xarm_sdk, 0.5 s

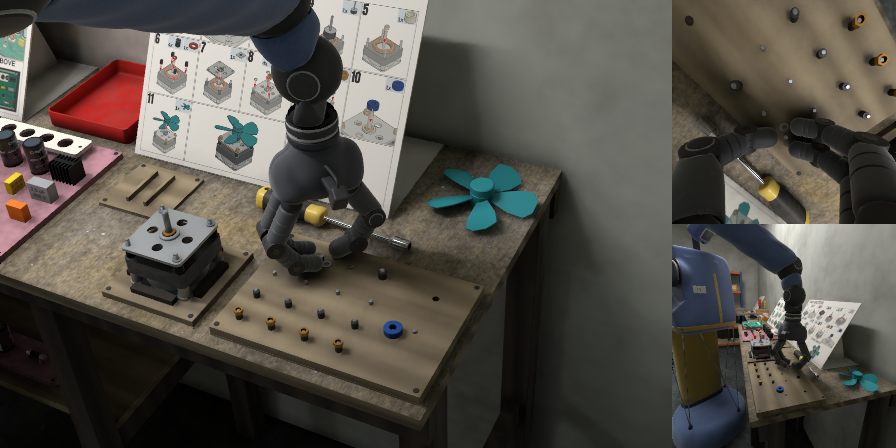R 795 -10 5, -1 -1 -100, -98 -22 1, 12, tips 0 -18 159, 15 16 160, -15 17 160. Camera 787 -917 766, 2 79 -62, 99 -9 -7
arm.set_servo_cartesian([795.1, -9.8, 5.5, 179.4, -0.2, -77.4])
arm.set_gripper_position(68)
arm.move_thumb(0.0, -18.2, 158.8)
arm.move_index(15.2, 16.5, 159.6)
arm.move_middle(-15.2, 16.6, 159.9)

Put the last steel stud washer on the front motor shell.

arm.set_servo_cartesian([796.3, -9.8, 1.6, 179.4, -0.2, -77.4])
arm.set_gripper_position(66)
arm.move_thumb(0.0, -18.1, 158.8)
arm.move_index(15.2, 16.6, 159.5)
arm.move_middle(-15.2, 16.1, 160.0)
